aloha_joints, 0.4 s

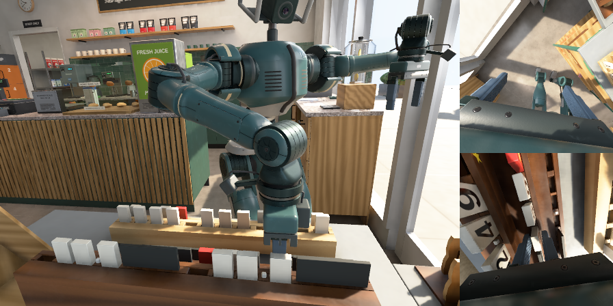R joints 84 45 -100 69 -89 75 -33, 555 -339 107, 1 0 -100, -83 56 -1, 22. L joints 97 60 -79 121 -78 103 -118, 374 238 307, 0 0 -100, 0 -100 0, 110. Torso joints 405. Base. Camera 839 -545 414, -87 38 -30, 42 91 -5
[1.696, 1.047, -1.384, 2.105, -1.363, 1.790, -2.055, 1.00, 1.466, 0.793, -1.748, 1.200, -1.552, 1.303, -0.568, 0.20, 0.405, 0.000, 0.000, 0.000]

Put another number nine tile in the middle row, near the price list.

[1.696, 1.048, -1.384, 2.106, -1.363, 1.790, -2.055, 1.00, 1.499, 0.806, -1.738, 1.226, -1.547, 1.340, -0.557, 0.23, 0.405, 0.000, 0.000, 0.000]
